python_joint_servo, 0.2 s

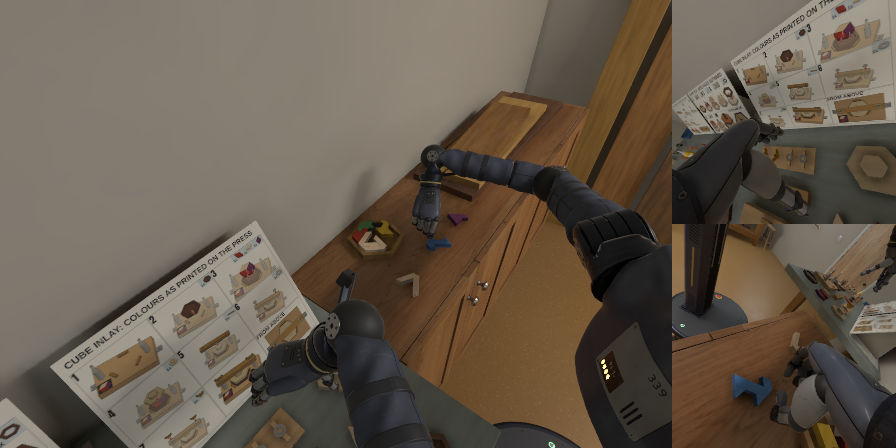R joints -26 70 33 82 110 -99 -96, 332 -548 881, 1 2 -100, 15 99 2, 12, tips 17 27 106, 18 64 107, 6 44 73, -10 40 66, -21 39 59. L joints 106 18 -95 88 70 -78 73, 610 7 1055, 0 0 -100, -100 0 0, 96, tips 15 12 123, 21 -106 124, 4 -106 125, -13 -107 122, -28 -104 102. Torso joints 658. Camera 472 272 1651, 13 -74 -66, -99 -10 -8
right.servo_j([-0.449, 1.229, 0.584, 1.427, 1.914, -1.720, -1.678])
right.gripper.move(0.012)
right.move_thumb(0.017, 0.027, 0.106)
right.move_index(0.018, 0.064, 0.107)
right.move_middle(0.006, 0.044, 0.073)
right.move_ring(-0.010, 0.040, 0.066)
right.move_little(-0.021, 0.039, 0.059)
left.servo_j([1.842, 0.307, -1.657, 1.531, 1.215, -1.364, 1.276])
left.gripper.move(0.096)
left.move_thumb(0.015, 0.012, 0.123)
left.move_index(0.021, -0.106, 0.124)
left.move_middle(0.004, -0.106, 0.125)
left.move_ring(-0.013, -0.107, 0.122)
left.move_little(-0.028, -0.104, 0.102)
torso.move(0.658)

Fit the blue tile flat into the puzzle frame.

right.servo_j([-0.479, 1.205, 0.611, 1.430, 1.890, -1.783, -1.756])
right.move_thumb(0.017, 0.027, 0.107)
right.move_index(0.017, 0.066, 0.108)
right.move_middle(0.007, 0.044, 0.074)
right.move_ring(-0.010, 0.040, 0.067)
right.move_little(-0.022, 0.039, 0.059)
